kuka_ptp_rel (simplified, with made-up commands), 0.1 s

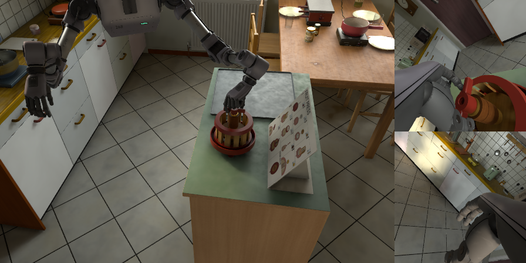R joints 24 36 124 31 -107 26, 500 -401 1168, 0 0 -100, 99 -17 0, 60, tips 15 9 125, 24 84 126, 5 84 125, -14 84 121, -36 84 110. L joints 31 31 85 69 -99 -73, 552 369 1015, 15 -4 -99, -17 98 -6, 36, tips 15 -12 124, 24 -81 126, 5 -43 74, -11 -40 65, -27 -37 59. Torso joints 784. Base. Camera 1613 -79 1929, -72 18 -67, 27 96 -3

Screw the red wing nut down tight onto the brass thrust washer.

R: PTP_REL {A1 0.05, A2 -0.02, A3 -0.04, A4 -0.02, A5 0.00, A6 -0.04}
R: GRIP(59.7)
L: PTP_REL {A1 0.12, A2 0.07, A3 -0.38, A4 0.61, A5 -0.41, A6 -2.94}
L: GRIP(40.0)
